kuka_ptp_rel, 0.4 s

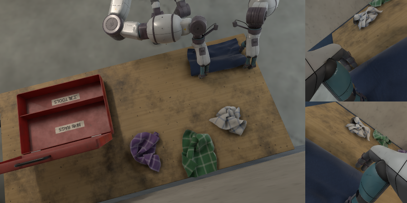R joints 105 34 -69 108 40 -93 71, 796 -58 828, 0 -1 -100, 99 -12 0, 98, tips 21 -1 153, 30 117 155, 5 117 154. L joints 91 43 -48 105 45 -82 38, 828 194 827, 0 0 -100, -99 12 0, 85, tips 21 -5 153, 30 -110 154, 6 -111 154. Torso joints 286. Base. Camera 1279 -448 2020, -29 5 -96, 30 95 -4

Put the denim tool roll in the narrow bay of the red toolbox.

R: PTP_REL {A1 -0.10, A2 0.01, A3 -0.04, A4 -0.01, A5 -0.10, A6 0.08, A7 0.02}
R: GRIP(98.2)
L: PTP_REL {A1 -0.13, A2 -0.35, A3 -0.14, A4 0.23, A5 -1.10, A6 -0.78, A7 1.69}
L: GRIP(85.4)
